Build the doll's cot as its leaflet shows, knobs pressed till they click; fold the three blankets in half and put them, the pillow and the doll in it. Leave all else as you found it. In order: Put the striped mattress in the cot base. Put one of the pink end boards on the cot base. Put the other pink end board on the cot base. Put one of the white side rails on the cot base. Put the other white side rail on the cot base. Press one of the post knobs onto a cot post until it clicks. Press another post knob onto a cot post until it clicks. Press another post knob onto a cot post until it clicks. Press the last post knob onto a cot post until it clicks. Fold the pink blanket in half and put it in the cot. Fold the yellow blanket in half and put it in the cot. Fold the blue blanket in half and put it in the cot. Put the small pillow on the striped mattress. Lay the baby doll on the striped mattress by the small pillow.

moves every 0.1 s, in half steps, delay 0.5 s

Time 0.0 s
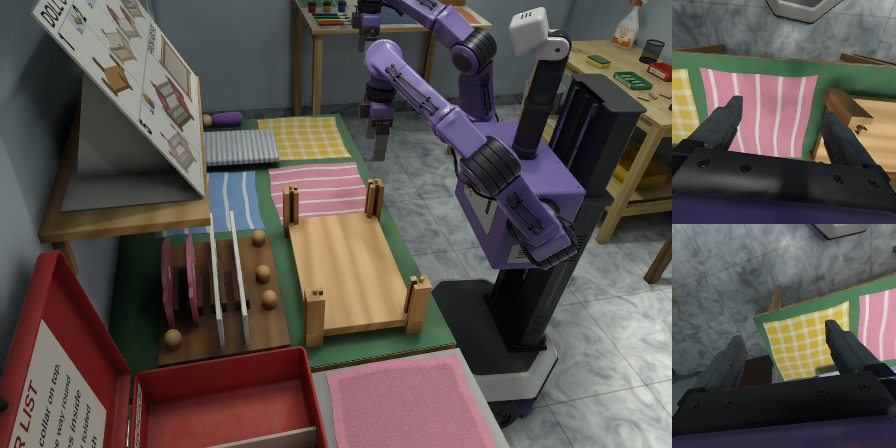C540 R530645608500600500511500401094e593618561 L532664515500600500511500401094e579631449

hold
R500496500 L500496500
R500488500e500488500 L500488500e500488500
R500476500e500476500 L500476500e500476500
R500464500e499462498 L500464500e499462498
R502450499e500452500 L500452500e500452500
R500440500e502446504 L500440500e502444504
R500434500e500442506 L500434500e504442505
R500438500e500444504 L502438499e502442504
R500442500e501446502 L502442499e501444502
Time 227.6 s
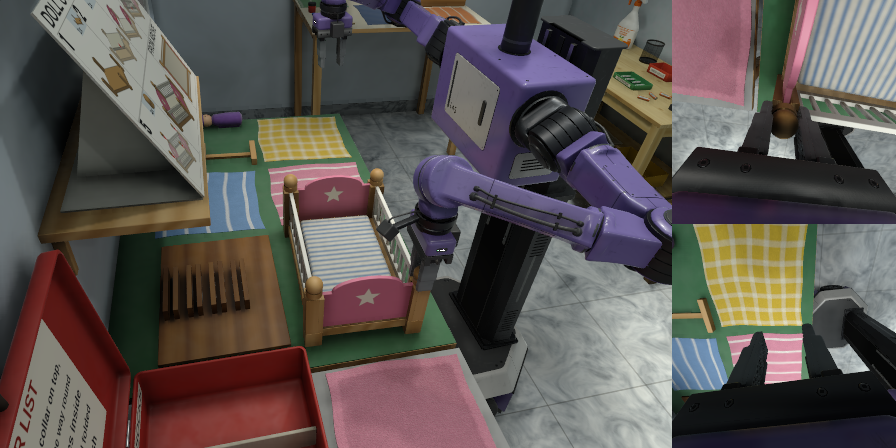C540 R504642586500600500594500535043e556618643 L547669409499600499481500598029e627622384

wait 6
L501498502
hold
hold
hold
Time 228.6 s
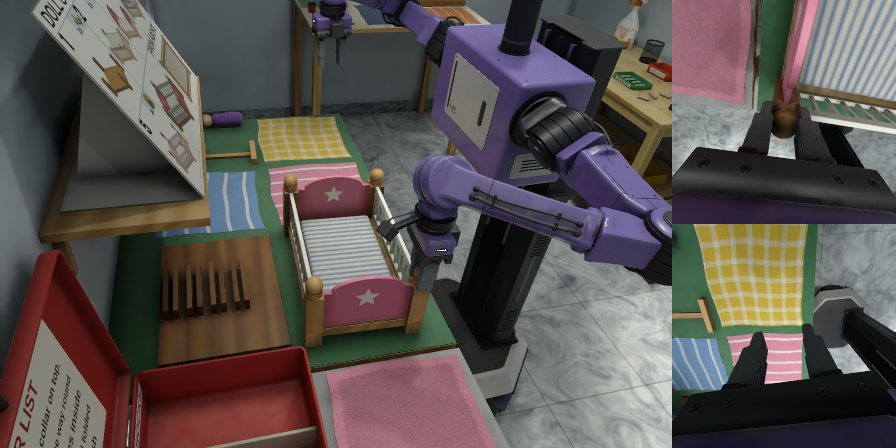C540 R504642585500600500594500535043e556618643 L547669409500600500481500598029e627622384

hold
hold
hold
hold
L501500502500500500526
hold
hold
L500500500
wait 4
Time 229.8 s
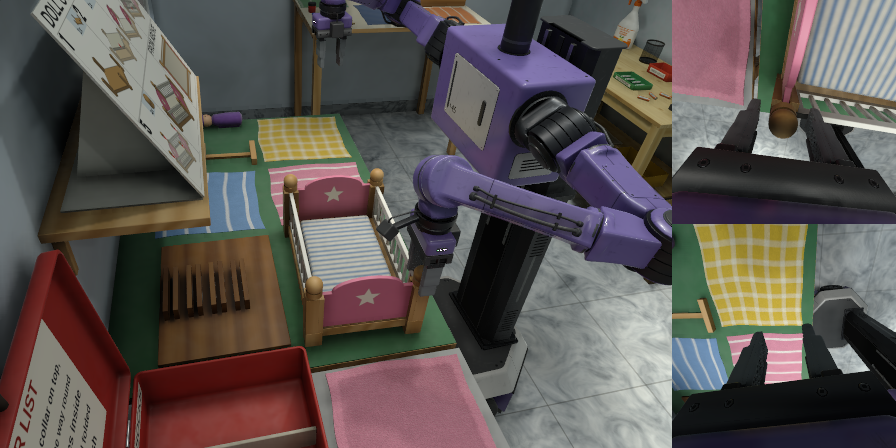C540 R504642586500600500594500535043e556618643 L547669409500600500481500598055e627622384

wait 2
L500492500
L500484500
L500472500
L500466500
R499500498 L499460503500502500500
R498500496 L497456508500506500500
R498500490 L490458517500510500500
R497500488500500500503 L485462526500516500500
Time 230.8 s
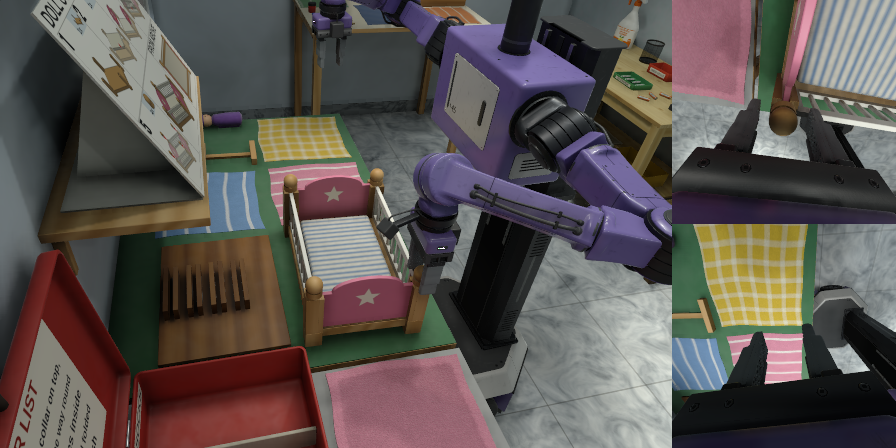C540 R504642585500600500594500535043e556618643 L547667409499600500481500598055e627622384

R497500482 L480470539501524497500
R495500478500500500505 L474476550501530497500
R495500474 L468482559502536499500
R495500472500500500507 L465488565500540500500
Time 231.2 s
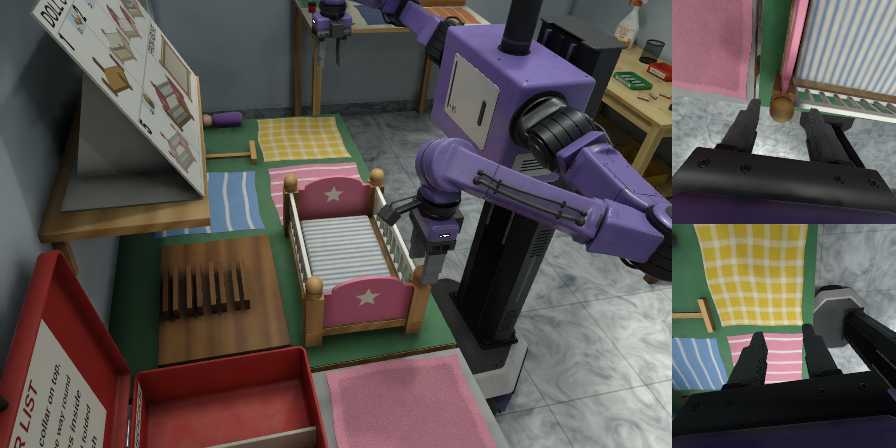C540 R504642585500600500594500535043e556618643 L546659411499600500484500599055e625619384

R494500470 L463490568501542502500
R494500470 L464490569501544502500
R494500470 L462490570503544501500
R494502470500500500503 L462490570502544499500
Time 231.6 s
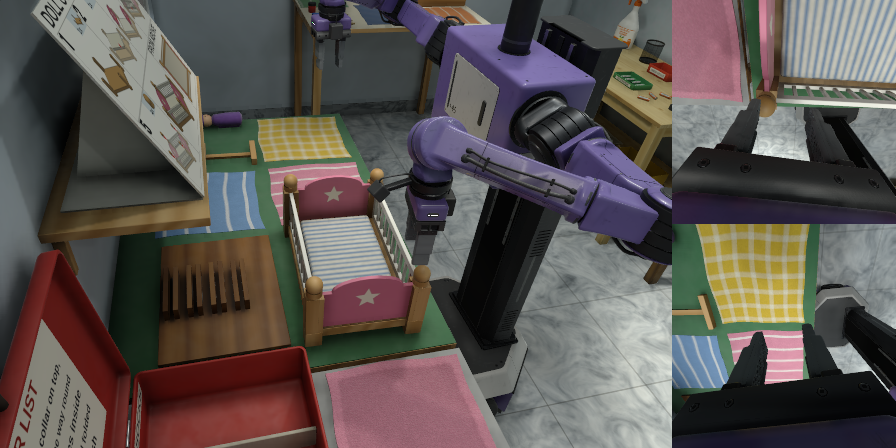C540 R503642581500600500594500535046e553617642 L542655419500600500502500600055e619609384

R494502470 L462492570502544499500
R494502470 L463492572502542499500
R495504467 L462494575503542501500
R494508466498502501500 L462494579503542501500
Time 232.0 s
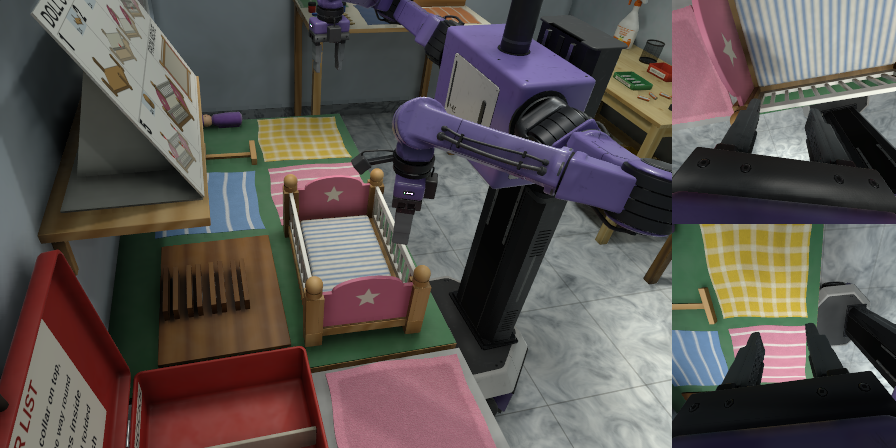C540 R502642577500600501594500535050e549615640 L537654429500600499523501597055e609599386

R493512462498504501500 L460498586501544502500
R492514460500506500500 L458500591501544502500
R491518458500506500500 L458502596501544502500
R490520456500508500500 L457504599503544501500
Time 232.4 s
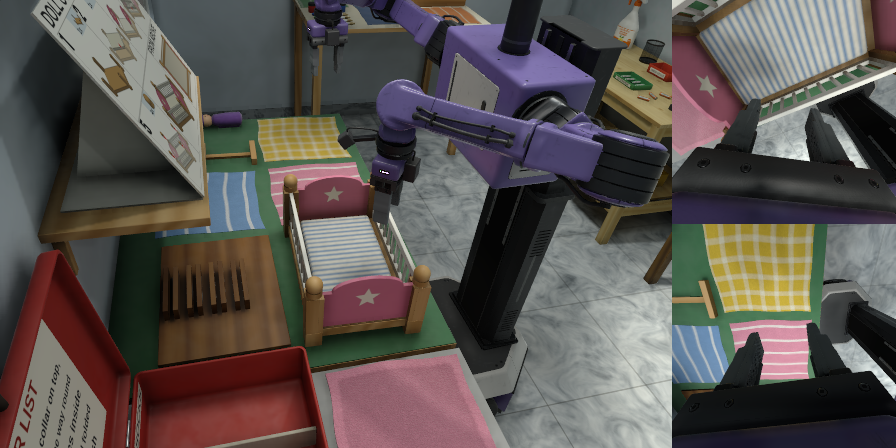C540 R501643571500600501594500535053e545613638 L530652441501600500546500589055e597591391

R491522454498508501500 L458504600502544499500
R491522454498508501500 L458504600503544501500
R491522454498508501500 L457504603501542502500
R491522454500508500500 L457504603501542502500
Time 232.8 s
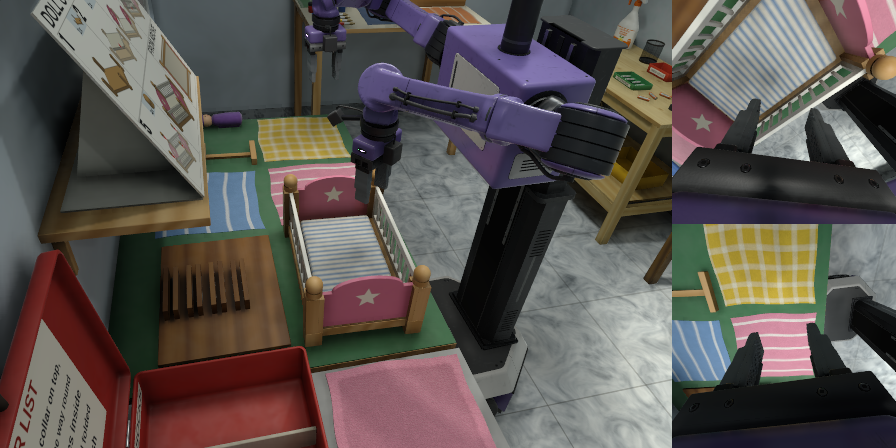C540 R500645565500600501595500532053e540611635 L524652456500600499567500574055e584586398

R491524454500508500500 L458504600501542502500
R492526456500508500500 L459508598503542501500
R492530460498506501500e471510473 L461516588503538501500
R492538466498506501500 L467524577503534501500
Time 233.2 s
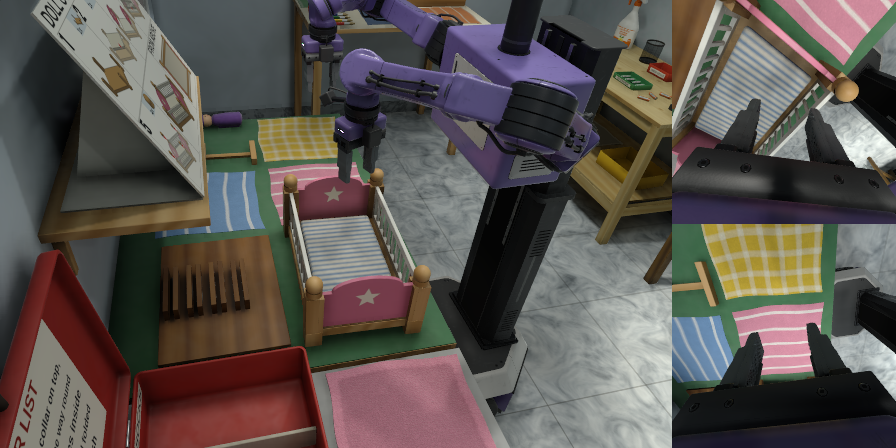C540 R498649557500600500596500528053e535609631 L517653472501600500583500555055e570584409

R495548474 L476538560501526502500
R496558480 L482552545501518502500
R499570487 L488566529500510500500
R500578494 L493576514
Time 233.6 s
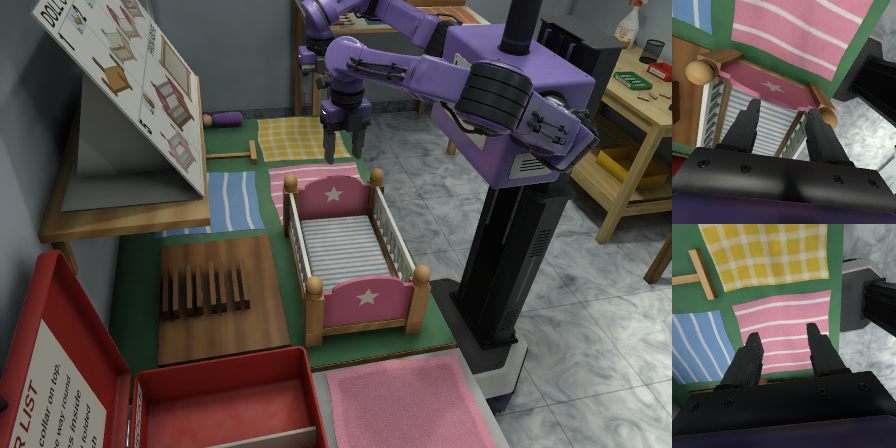C540 R496653550500600501597500523053e530609626 L510654489501600500594499534055e559584422

R499582498 L498582505500502500500
R500584500 L499584503
R500584500e498534501 L502584504
R502582499e497534499 L502584504e488528503
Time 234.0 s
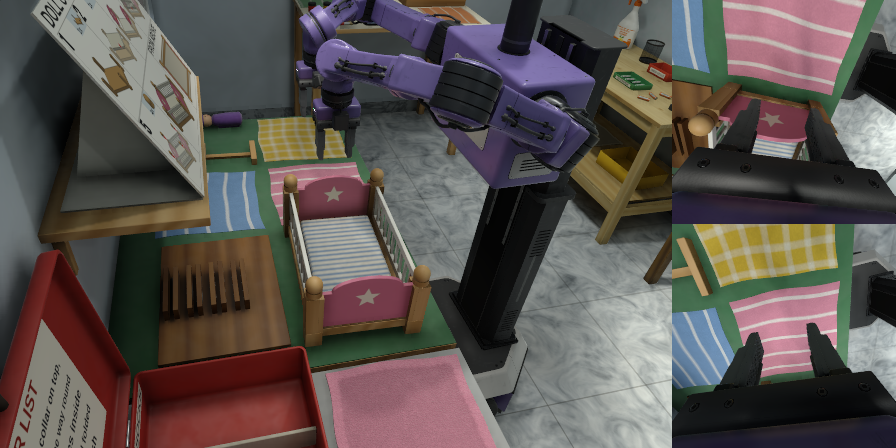C540 R496664546500600500598500522053e527612624 L507663498501600500598499522055e553588430

R500576500e497532499 L501576502e484540504
R500564500 L501566502
R501552502 L499550503
R500536500 L498536501
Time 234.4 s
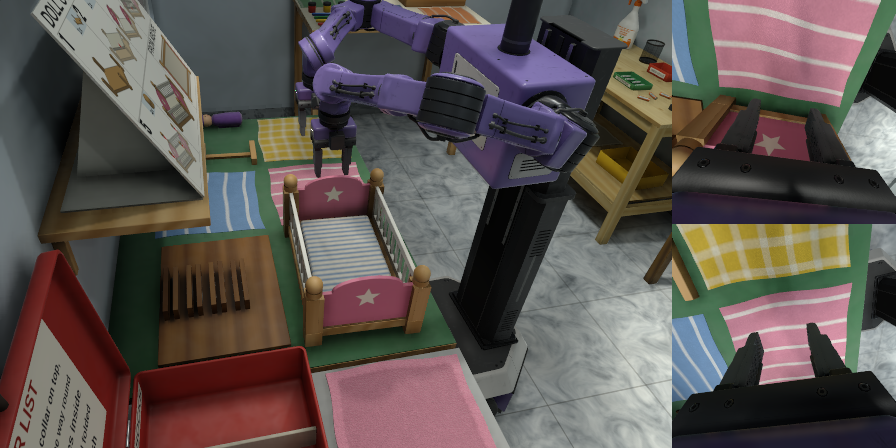C540 R495676546500600500598500522053e526617624 L507676498501600500598499522055e549595431

R502522499 L500522500
hold
hold
hold
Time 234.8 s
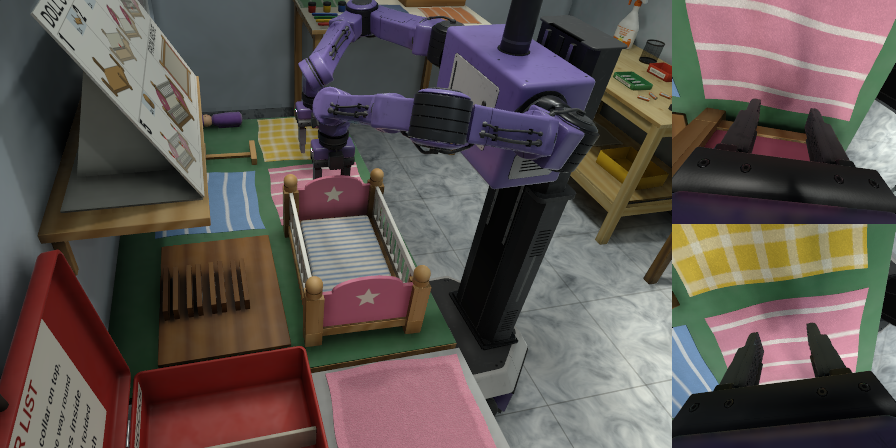C540 R495688546500600500598500522053e526621623 L507687499501600500598499522055e547601432

hold
R500504500 L500504500
R500510500 L500510500
R501518502500502500500 L500520500
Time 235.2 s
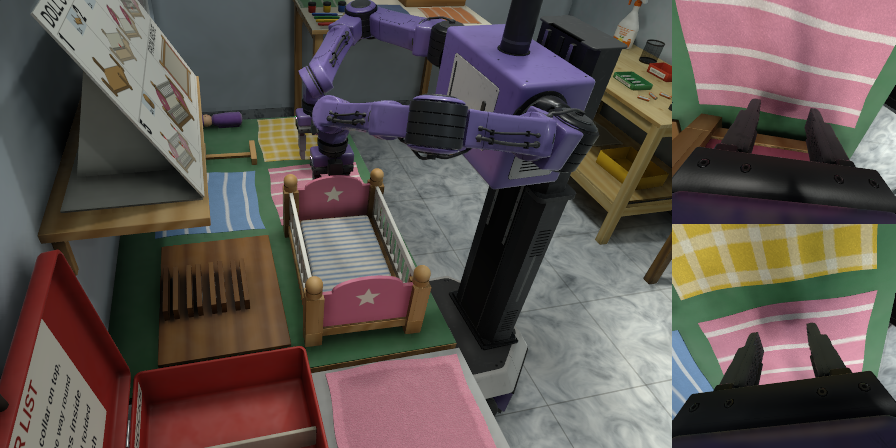C540 R496691546500600500598500522053e526622623 L507690499500600500598500522055e546603432

R501524502 L500526500
R501528502 L500530500
R502530499 L500530500501500502500
R502530499 L500532500
R503530501 L500530500
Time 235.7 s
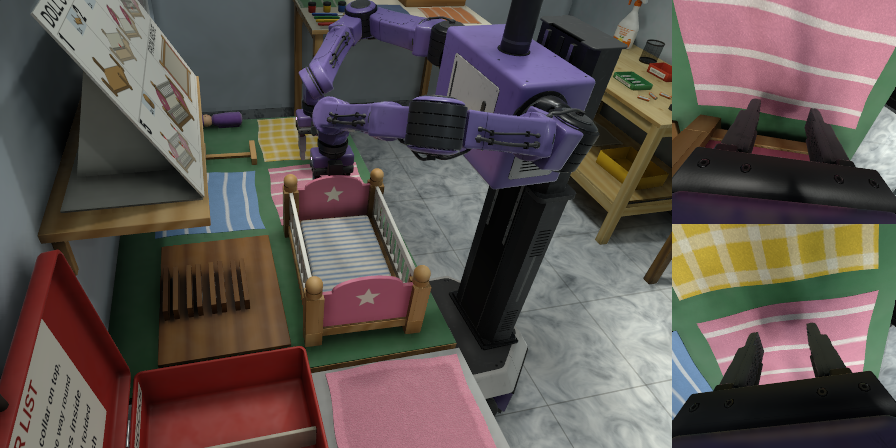C540 R496692546500600500598500522053e526623623 L507692499500600500598500522055e546604433

R501526502 L500526500
R501520502 L500520500
L500512500
hold
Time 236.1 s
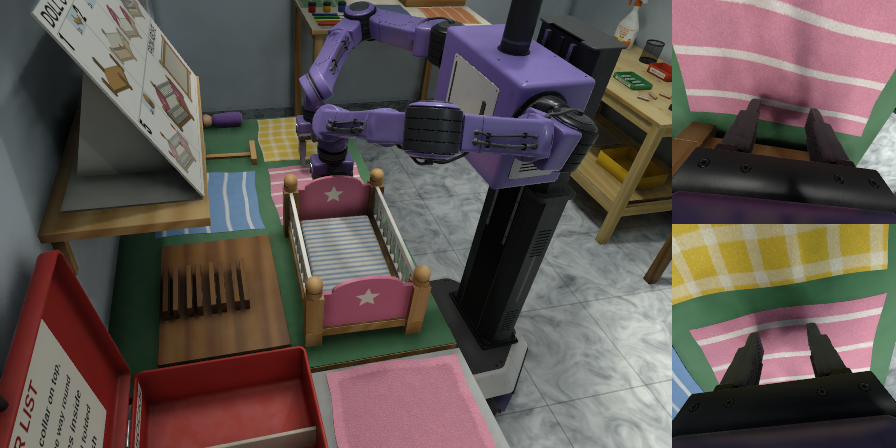C540 R496697546500600500598500521053e525624623 L507697499500600500598500522055e545606433

hold
hold
R500500500
R500502500 L500502500
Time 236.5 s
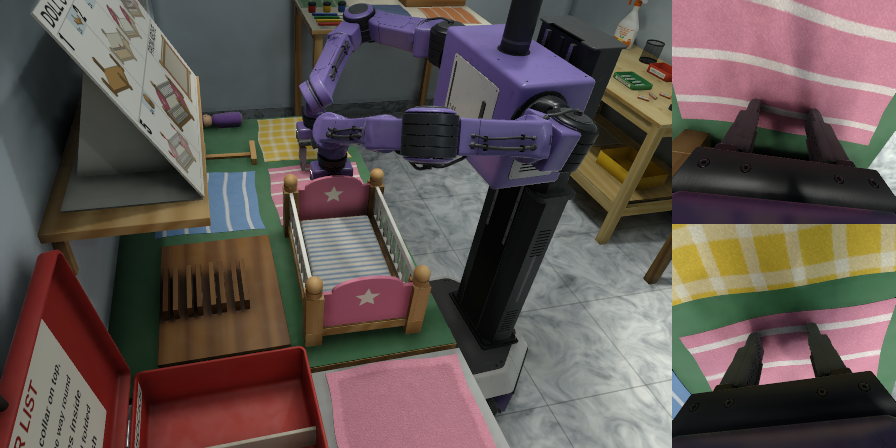C540 R496701546500600500598500521053e525625622 L507701499500600500598500522055e544609433

L500504500
R500504500 L500506500
L500508500
L500508500
R500502500 L500508500
R500504500 L500508500
hold
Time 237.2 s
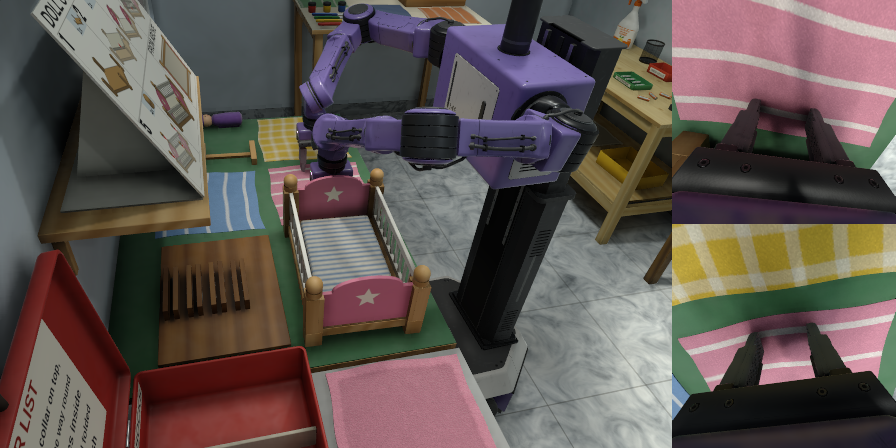C540 R496701546500600500598500521053e525625622 L507701499500600500598500522055e544609434

R500504500
R500504500
R500506500 L500506500
hold
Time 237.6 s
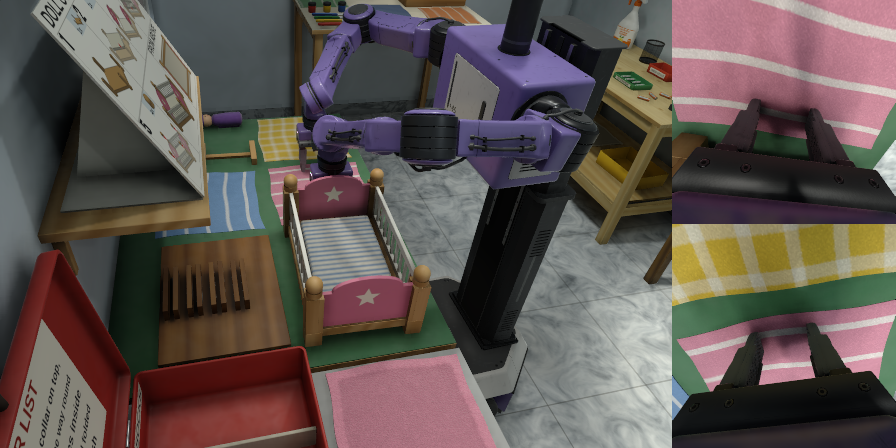C540 R496702546500600500598500521053e525625622 L506702499500600500598500522055e544609434

hold
R500504500500500500495 L500506500500502500493
hold
R500506500
hold
R498504501500500500496 L500506500500500500496
hold
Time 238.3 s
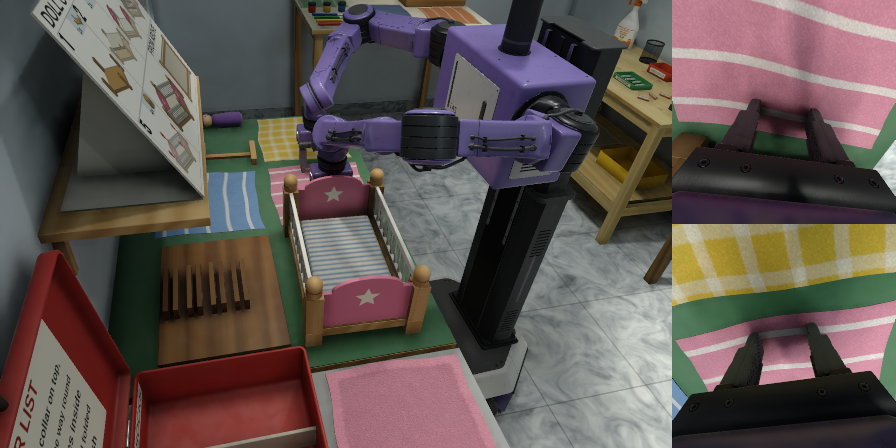C540 R496702546500600500598500521050e525625622 L506702499500600500598500521053e544609434

R497506499500500500494 L500506500500500500494
hold
R500504500500500500496 L497506499500500500496
hold
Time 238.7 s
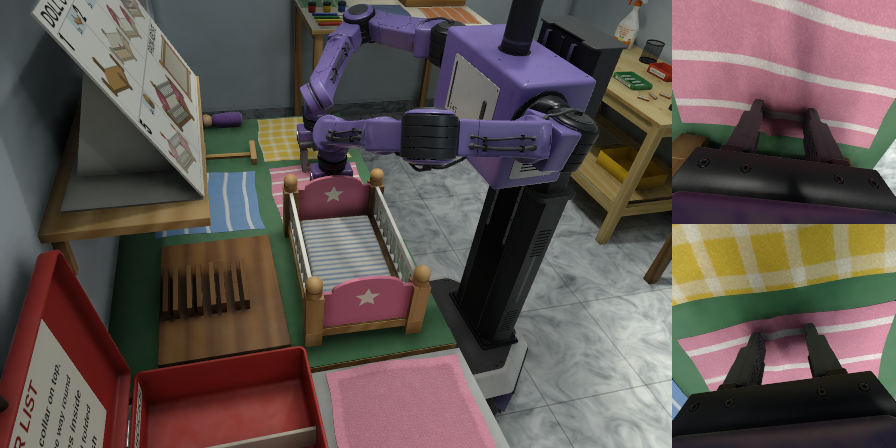C540 R496702546500600500598500521045e525625622 L507702499500600500598500521045e544609434

R498506501500500500494 L497506499500500500494
hold
R498504501500500500495 L500508500500500500495
hold
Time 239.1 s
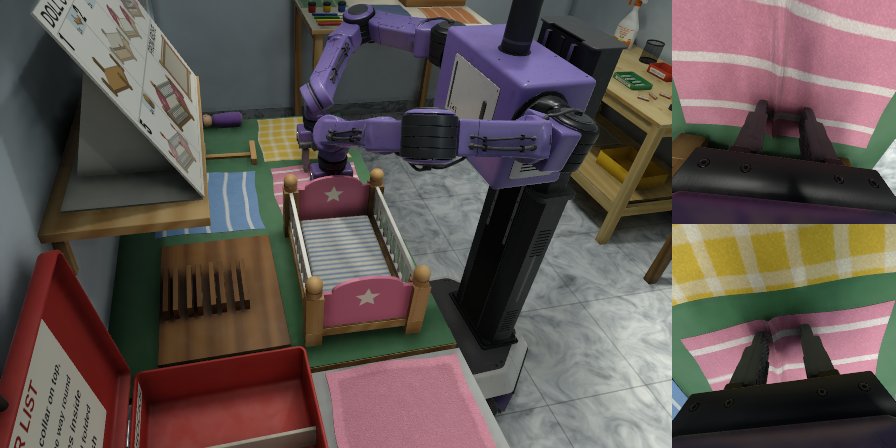C540 R496702546500600500598500521036e525625622 L507702499500600500598500521036e544609434

R500506500500500500496 L499506498500500500495
hold
R500506500500500500494 L499506498500500500495
hold
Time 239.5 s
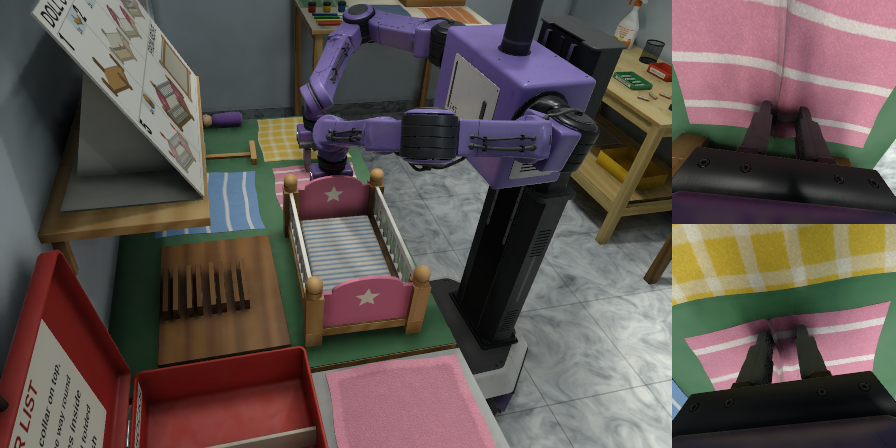C540 R496702546500600500598500521026e525625622 L507702499500600500598500521026e544609434

R498506501500500500496 L499506498500500500495
hold
R498506501500500500495 L499508498500500500496
hold
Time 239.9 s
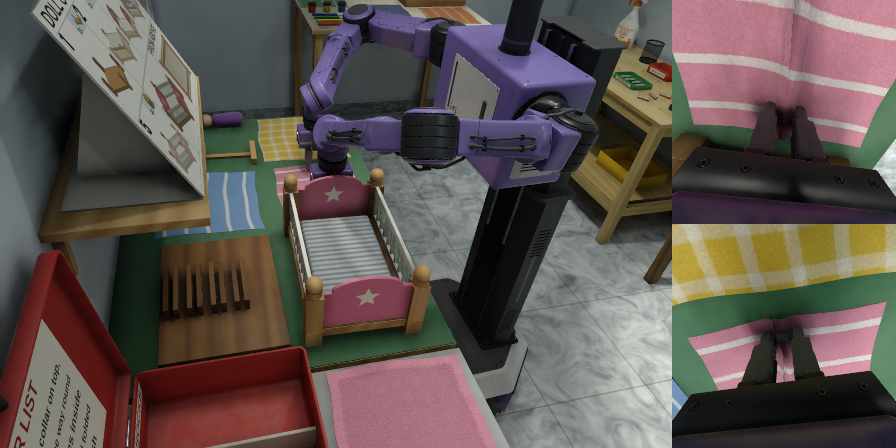C540 R496702546500600500598500521016e525625622 L507702499500600500598500521017e544609434

R500504500500500500497 L499506498500500500497
hold
R500506500
hold
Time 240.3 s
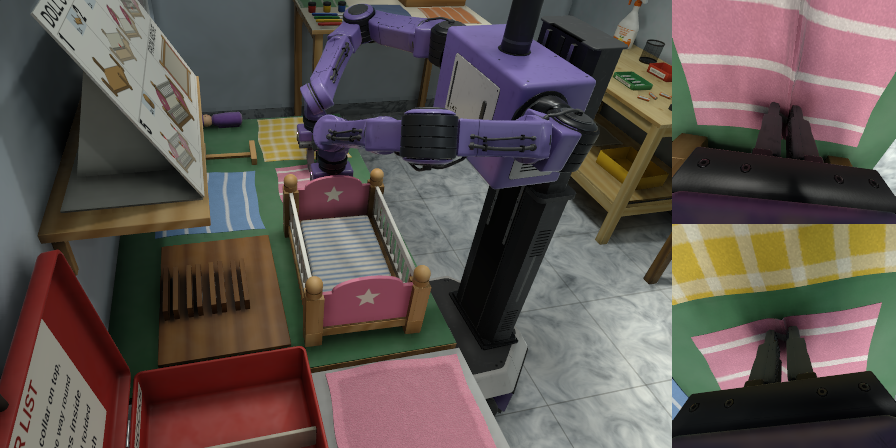C540 R496702546500600500598500521007e525625622 L507702499500600500598500521008e544609434

hold
R500506500499500498490 L500508500
hold
hold
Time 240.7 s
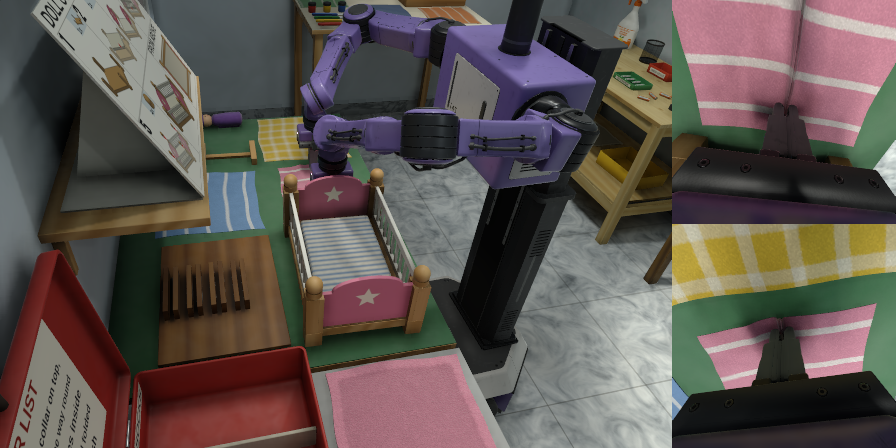C540 R496702546499600500598501521003e525625622 L507702499499600500598501521003e544609434

L499506498
hold
hold
hold
R500504500
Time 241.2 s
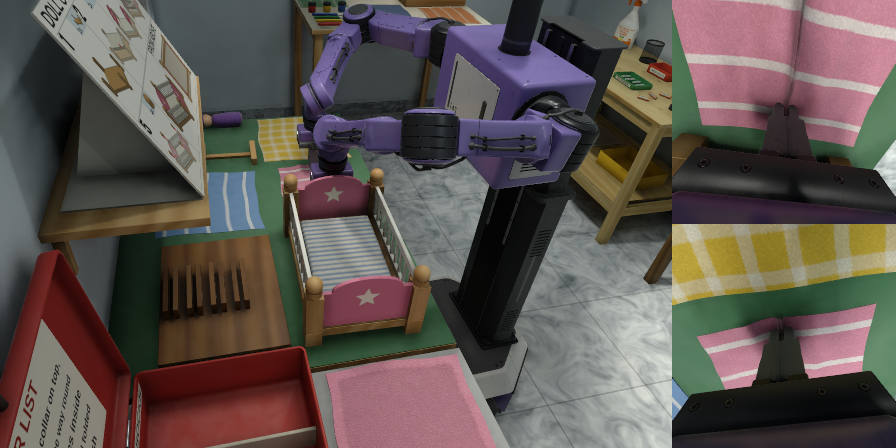C540 R496702546500600500598500521003e525625622 L507702499499600500598501521003e544609434

L500508500
R500506500
hold
L499506498
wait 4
L500508500
hold
R500504500
L499506498
R498506501
hold
hold
hold
L500508500
hold
hold
hold
L499506498
hold
hold
L499508498
hold
hold
L500506500
hold
hold
L499508498
hold
R500504500
L499506498
R500506500
hold
hold
L500508500
hold
hold
L499506498
hold
hold
hold
L499508498
hold
hold
R500502500 L500504500
R500498500 L500500500
R500494500 L500496500
R500486500 L500488500
R500480500 L500480500502498499500
R500474500 L500474500
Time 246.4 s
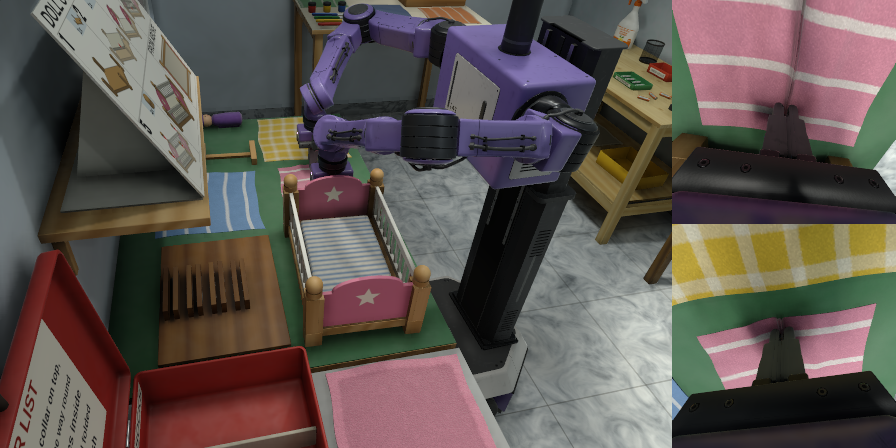C540 R496702546500600500598500521003e525625622 L507702499499600500598501521003e544609434

R500470500 L500470500
R500468500 L500468500
R500464500 L500464500
R500462500 L499462498
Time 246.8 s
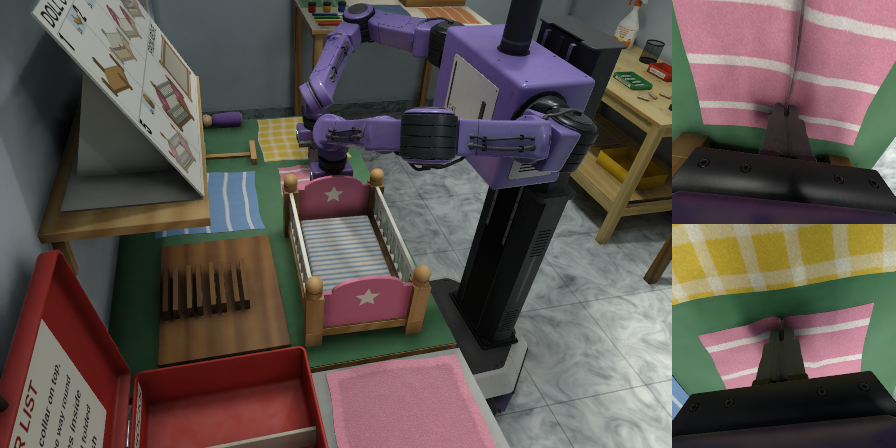C540 R496700546500600500598500521003e525625622 L507700499500600500598500521003e544608434

R500458500 L499458498
R500454500502500499500 L500454500
R500452500 L500452500
R500450500 L502450499499500498500
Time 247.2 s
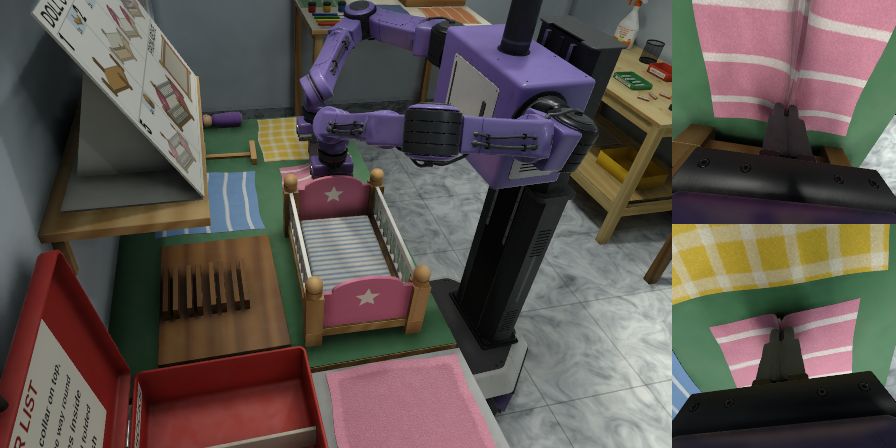C540 R496695546500600500598500521003e526622623 L507695499500600501598500522003e545606433

R500450500 L502450499
R500450500e504486505 L500450500
R500450500e504488505 L500450500
R500448500e503486503 L500450500
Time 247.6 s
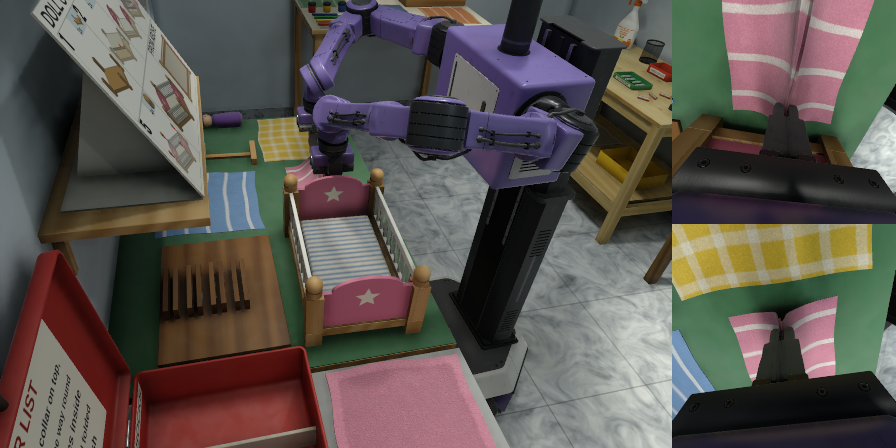C540 R496686546500600500598500521003e526619623 L507687499500600501598500522003e547602432

R500448500e503482503 L500448500
R499444498e500484500 L500444500
R500442500e503480501 L500442500
R502440499e503476501 L499438498
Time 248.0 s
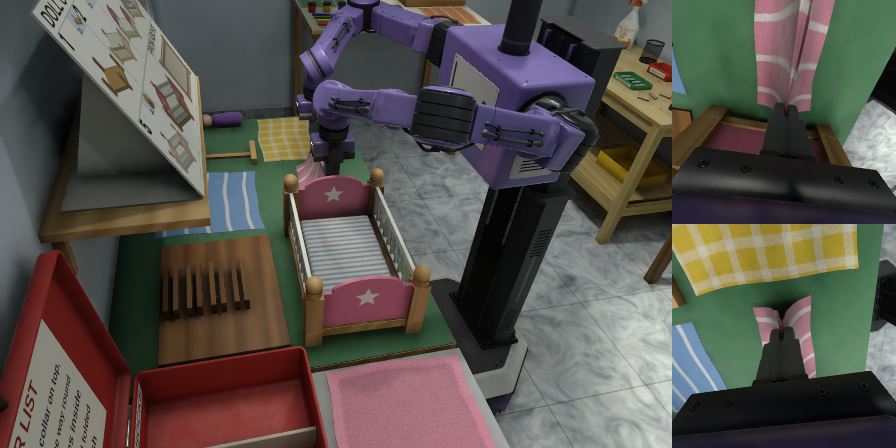C540 R496678546500600500598500521003e527617624 L507678499501600500598499522003e548598431

R500438500e502478499 L500438500
R500432500 L500432500
R500432500 L502432499
R500430500 L502430499
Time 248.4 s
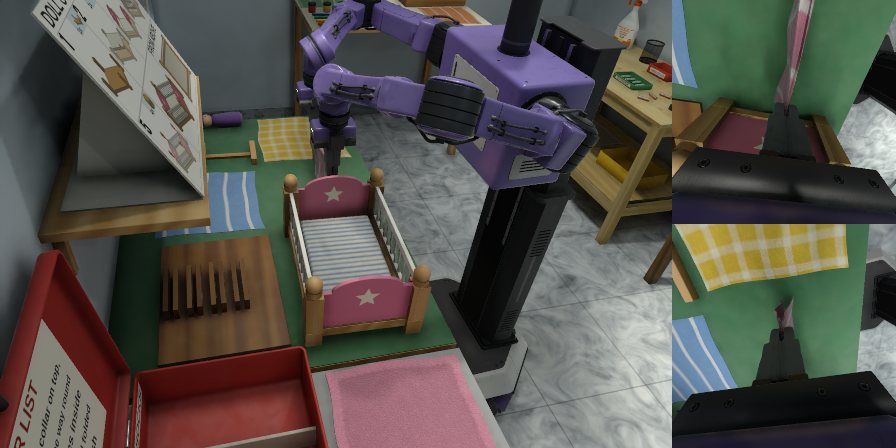C540 R496669546500600500598500521003e527614624 L506669499500600500598499522003e550593431

R499430498 L500430500
R501430497 L499430498
R500430500 L499430498
R500432500 L500432500
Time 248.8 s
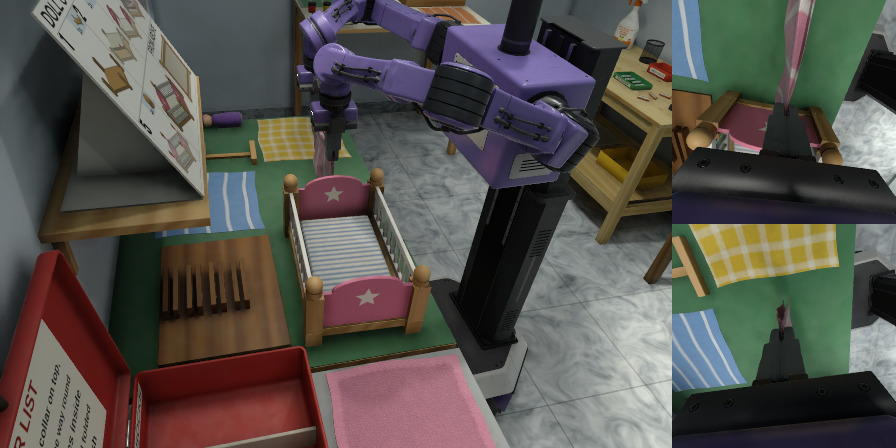C540 R496659546500600500598500521003e527610624 L506659499500600500598499522003e553588431

R500438500 L500438500
R500446500e500482494 L500446500
R500458500 L500458500
R500468500 L500468500
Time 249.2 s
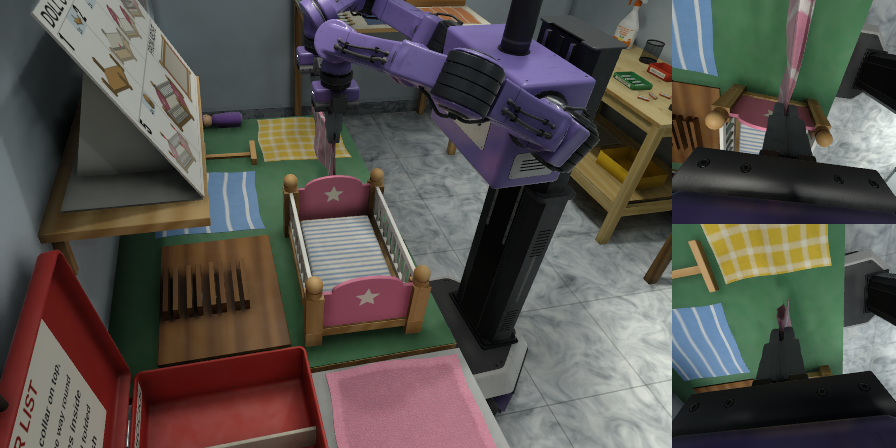C540 R496646546500600500598500521003e527604623 L506646499501600501598499522003e555583431

L500482500
hold
R500498500
hold
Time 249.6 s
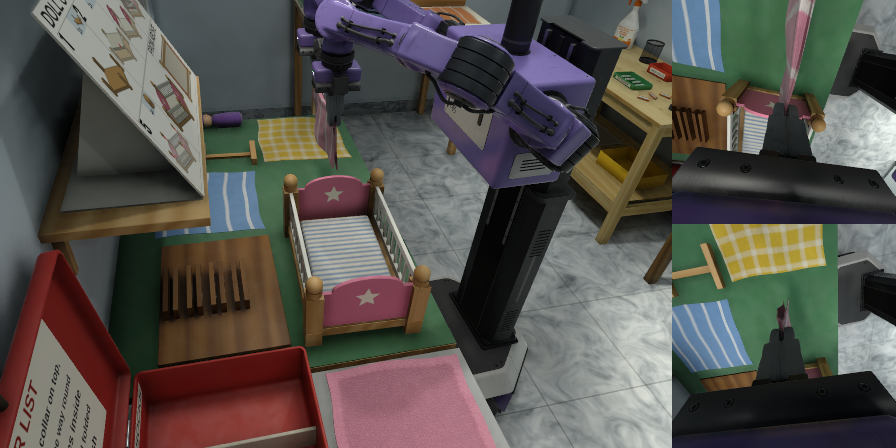C540 R496638546500600500598500521003e528601621 L506638499501600500598499522003e557579432

hold
hold
hold
hold
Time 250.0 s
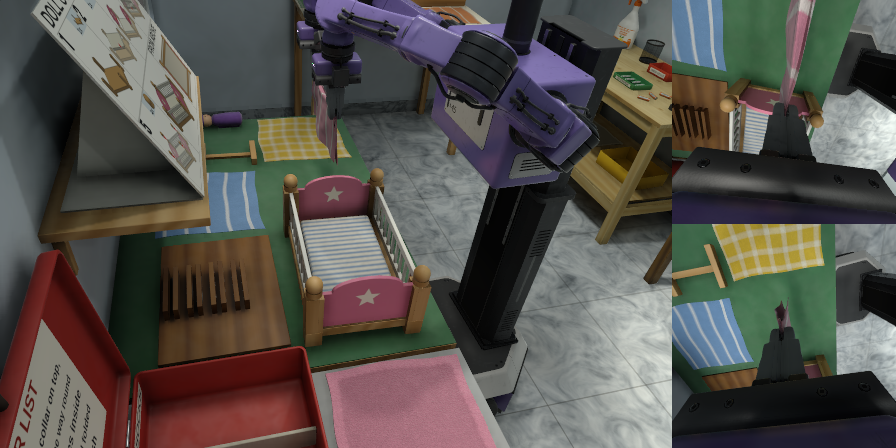C540 R496635546500600500598499521003e528600621 L506636499501600500598499522003e558578433

hold
hold
R503496497 L503496497
R503492492 L503492492
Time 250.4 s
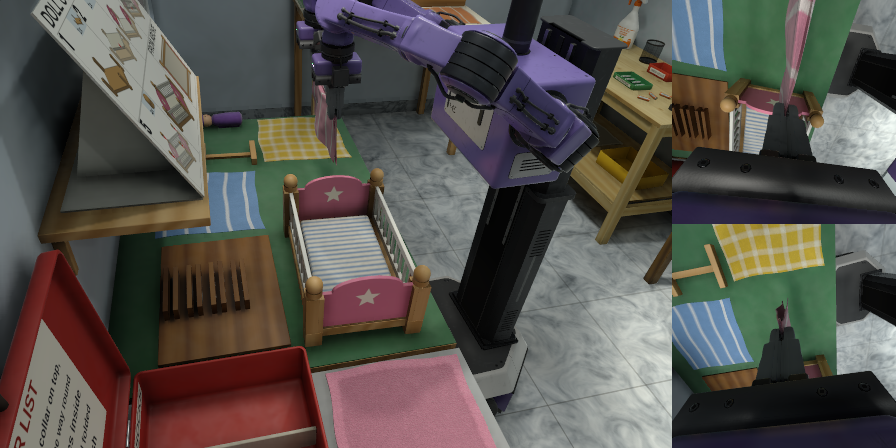C540 R496635546500600500598499521003e528600621 L506636499501600500598499522003e558578433

R505488487 L505488485
R507486482 L505484481501502502500
R511482474499502503500 L509482475
R515482468 L510480467
R518480460 L515480459498502501500
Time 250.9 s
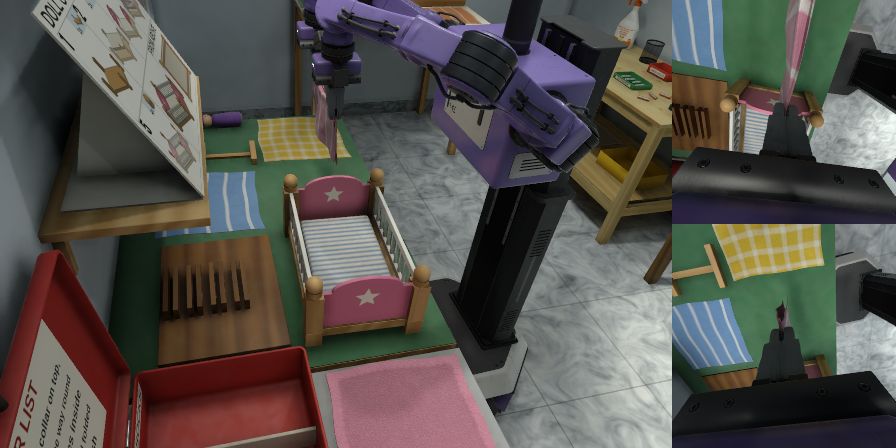C540 R496635545501600500598499521003e527599621 L507635498501600500598499522003e558578432

R521482452 L516480452
R522482445 L520482446
R523486442e482480458 L521486441
R524490440e481482454 L524490438
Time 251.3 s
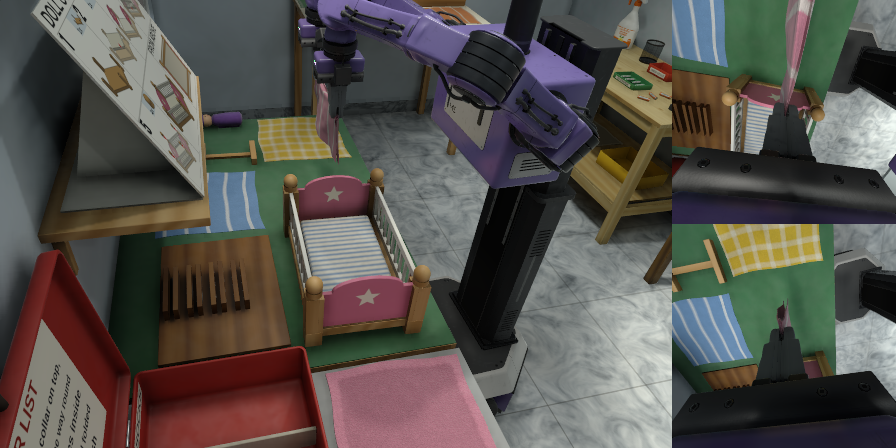C540 R497632542500600500598500520003e526597618 L508632495500600501598500521003e561577429

R525494437e480484452 L527494434
R527498434e481482449 L527498434
R528500432e482482447 L528500434
R528500432e483482444 L528500432
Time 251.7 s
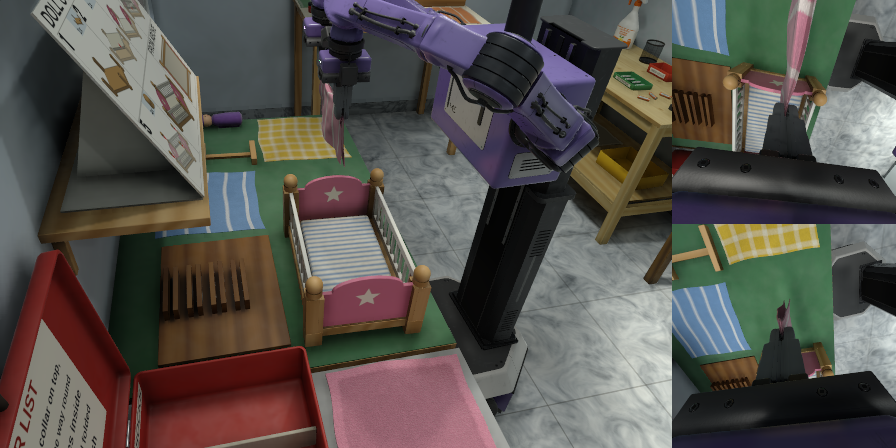C540 R501629533499600500598501520003e524592612 L510630486499600500598501520003e566575422

R528500432e485484443 L528500432
R528500432 L528500432
R526500433 L527500434
R527500434 L527498434
